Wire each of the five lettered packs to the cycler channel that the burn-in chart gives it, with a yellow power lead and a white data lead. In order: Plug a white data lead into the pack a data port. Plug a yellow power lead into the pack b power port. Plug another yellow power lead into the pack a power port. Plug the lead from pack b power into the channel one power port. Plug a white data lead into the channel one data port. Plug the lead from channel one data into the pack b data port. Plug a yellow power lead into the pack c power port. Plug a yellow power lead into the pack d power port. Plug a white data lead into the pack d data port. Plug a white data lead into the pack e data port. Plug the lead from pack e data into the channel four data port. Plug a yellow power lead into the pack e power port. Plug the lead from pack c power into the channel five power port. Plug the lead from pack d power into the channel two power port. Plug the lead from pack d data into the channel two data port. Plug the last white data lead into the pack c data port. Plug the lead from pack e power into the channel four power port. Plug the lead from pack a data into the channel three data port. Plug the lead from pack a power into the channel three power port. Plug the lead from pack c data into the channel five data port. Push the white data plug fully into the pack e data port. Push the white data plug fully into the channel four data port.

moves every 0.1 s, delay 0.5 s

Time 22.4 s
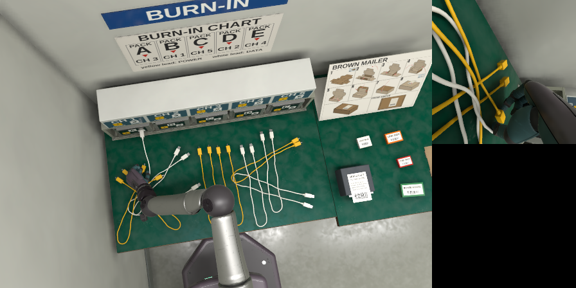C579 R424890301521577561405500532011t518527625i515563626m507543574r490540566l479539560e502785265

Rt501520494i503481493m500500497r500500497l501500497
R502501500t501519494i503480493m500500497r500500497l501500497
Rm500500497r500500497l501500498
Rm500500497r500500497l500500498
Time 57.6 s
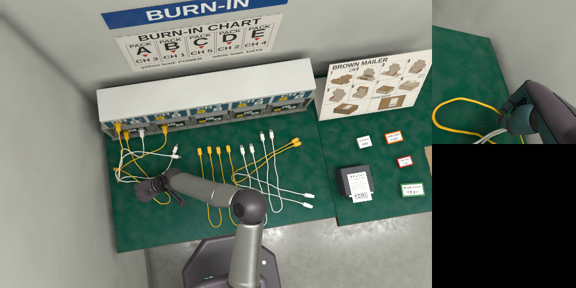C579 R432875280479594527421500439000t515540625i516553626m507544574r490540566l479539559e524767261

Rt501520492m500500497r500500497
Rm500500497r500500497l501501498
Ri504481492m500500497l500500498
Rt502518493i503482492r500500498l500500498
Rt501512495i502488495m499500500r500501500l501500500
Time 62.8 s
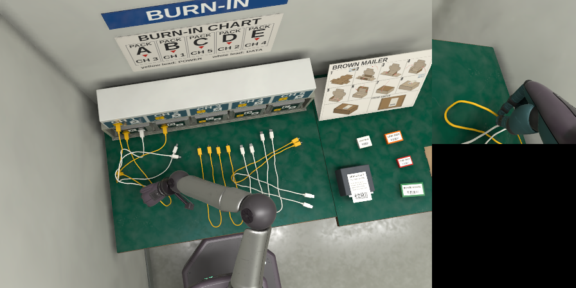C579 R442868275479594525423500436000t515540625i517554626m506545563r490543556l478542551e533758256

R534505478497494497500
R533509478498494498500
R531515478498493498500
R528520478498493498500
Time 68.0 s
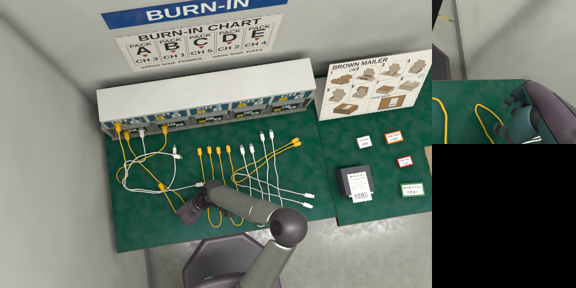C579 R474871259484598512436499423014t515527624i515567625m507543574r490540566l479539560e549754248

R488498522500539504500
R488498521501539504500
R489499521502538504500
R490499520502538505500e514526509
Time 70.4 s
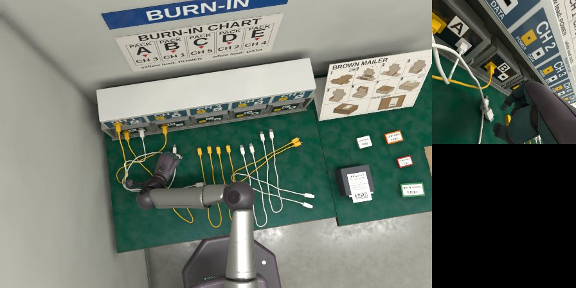C579 R455877312532593521525471592014t515527624i515567625m507543574r490540566l479539560e513800269

hold
R501499500
R502502500501500500500
R503509499
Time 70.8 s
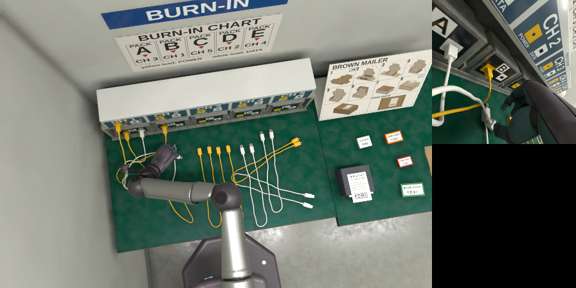C579 R454879317534592518535470589014t515527624i515567625m507543574r490540566l479539560e509802268

R504516498502501499500
R506520498
R506519498t500504500i500496500
R506516498
R505510499t500504500i500496500e502509500
R503505499t500503500i501495500
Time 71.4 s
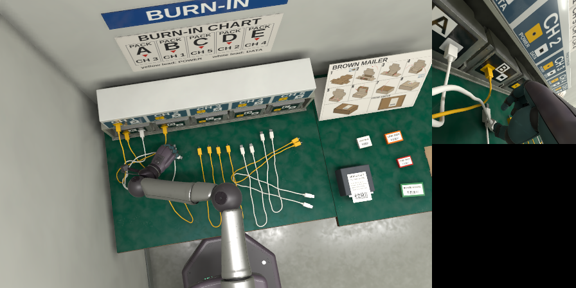C579 R455881317534592519535469588014t515527624i515567625m507543574r490540566l479539560e509804268

Rt500503500
Rt500504500i501495500
Rt500504500i500494500
Rt500502500i500493500
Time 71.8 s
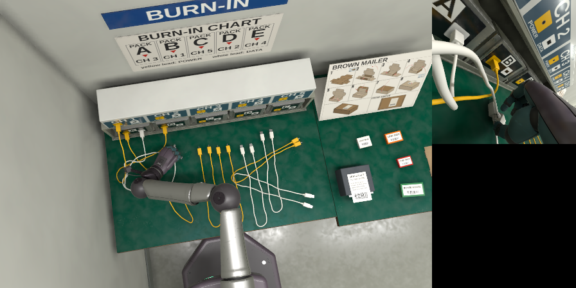C579 R457887317535591520535467588009t515530624i515564625m507543574r490540566l479539560e509807268

Rt501505499i501493498
R501501499t501513497i502486496m500500498r500501498l500500498
Rt502518495i504481493m500500497r500500497
Rt502518494m500500497r500500497l501500497
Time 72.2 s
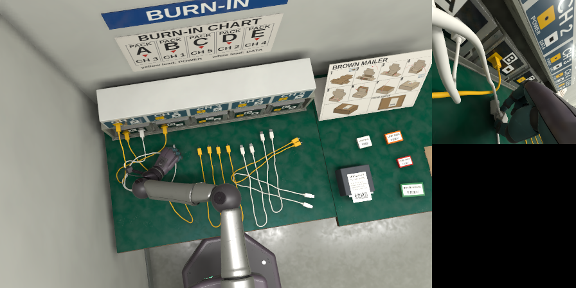C579 R457888317535591520535467588006t515532625i516562626m507543574r490540566l479539560e509808268

Ri503481493m500500497r500500497
R500501499500500500500m500500497r500500497l501500498
Rm500500497r500500497l500500498
R501501499
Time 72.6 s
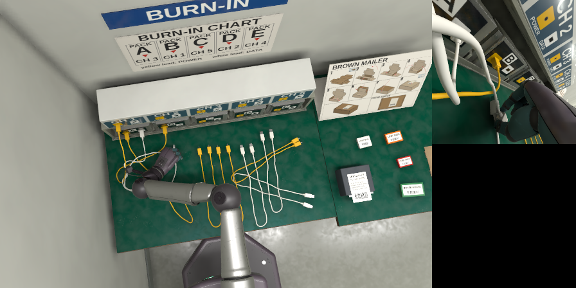C579 R457888317535591520535467588003t515533625i515560627m507543573r490540565l479539559e509808268

R501497499t503519494i503479492m500500497r500500497l500500498
R501489498i503478491m500500497l500501498
R500478498499497500500t503519493m500500497r500501498l500501498
R500469497498490499500t503515495i499483493m500501498l500501498
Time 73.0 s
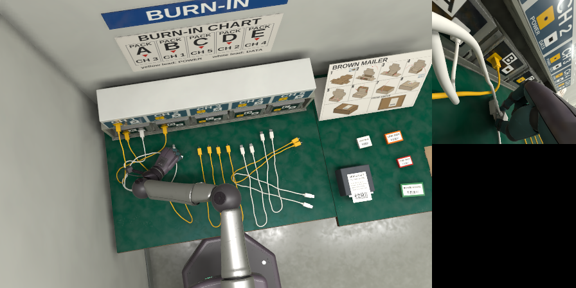C579 R457888317535591520535467588002t514535624i517560627m507543569r490540561l480539556e509808268

R501465497496482497500t503509497i498488496m500501498r499501499
R501466496495474495500m500501499r499501499l500501499e530466500
R500468497494469493500i501488496r499502499e534465498
R499470496494466492500e534467496
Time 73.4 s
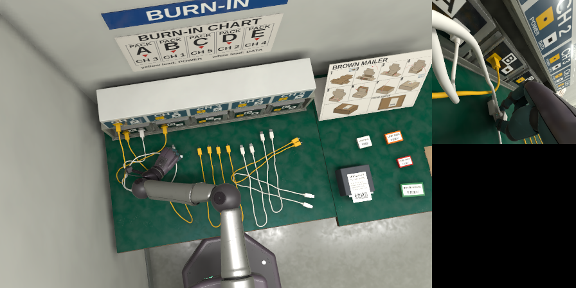C579 R457886317535591520535467588001t513535624i519559627m507544565r491540558l479540553e510806268

R497472496495465491500
R496475496496465491500t501513497i502487496
R494476497497465491500t501515496i502485495
R493478497498466491500t502517495i503483494e526472489
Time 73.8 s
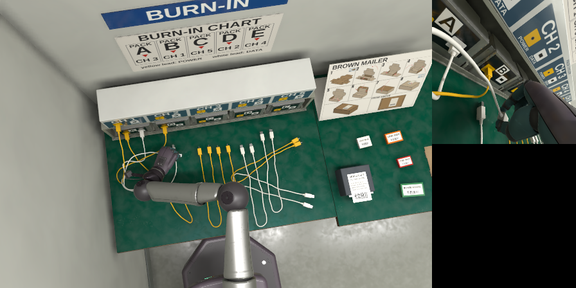C579 R457874316534591524512470595004t513533624i515559626m507545563r490541557l478541551e519794269

R491478496499466491500t502518494i503481493e524475489
R491479496500465491500t503519493i504479492e522477488
R490479496501465491500t503520493e520475487
R490480496502465491500e517475486
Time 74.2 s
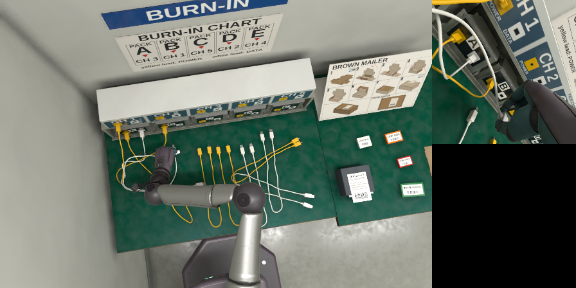C579 R455865315532589533468478592004t513533625i515559626m507545563r490543556l478542551e529782266

R490479497503466491500e513475486
R489479498505466492500e508475486
R486480500506465493500e501472485
R483482502506465493500t507519494e488467484
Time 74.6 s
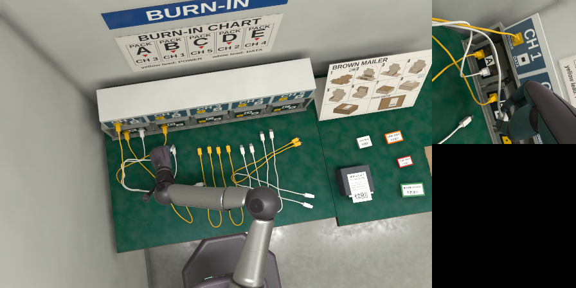C579 R451857315526586545430485570002t512535624i517559626m507545563r490543556l478542551e537772262

R478483505506466494500e470462483
R470483509507469495500e455464485
R465484514506475497500e447474489
R464487522503485498500e444486493
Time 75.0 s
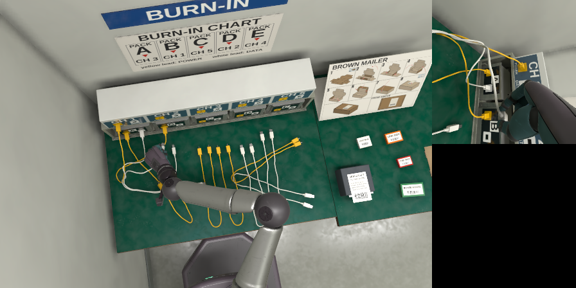C579 R447850314514581557406492534002t510535624i519559627m507545563r490543556l478542551e540763257

R468489528t507517494i500481492e447496497
R477494529500498500500t507512497i499486495r500501499
R488497523t507510497i500488496
R496499514t504510497i502489496
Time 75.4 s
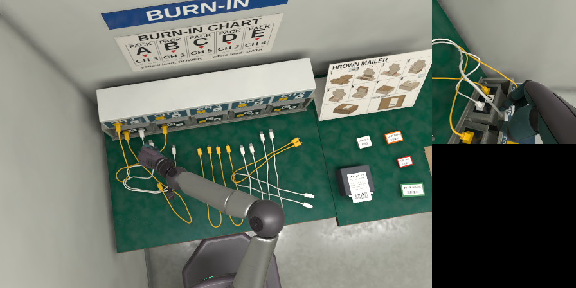C579 R437844317495575566400499494002t511535624i519559627m507545563r490543556l478542551e527751251

Ri502489497
Rt500511497
R501499499501500500500
hold
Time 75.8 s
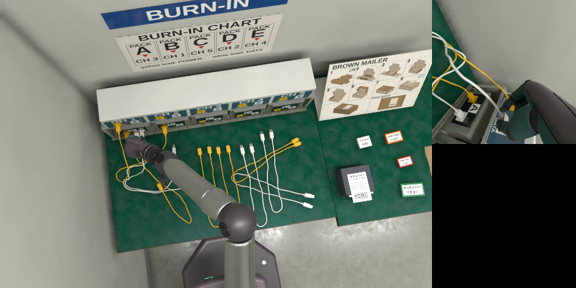C579 R426841327490574566401500485003t514533625i516559626m507545563r490543556l478542551e511750250

hold
R501504501t501511497i502487496
R500507503500500499500t501512497
R499510505500500498500
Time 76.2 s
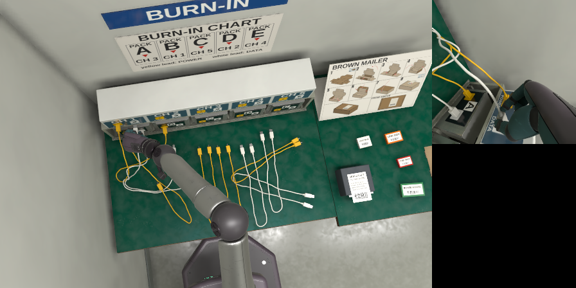C579 R425841329490574566401500484004t515533625i516560627m507545563r490543556l478542551e510751251

R499508505500500498500
R499506505
R500502505
R500500506
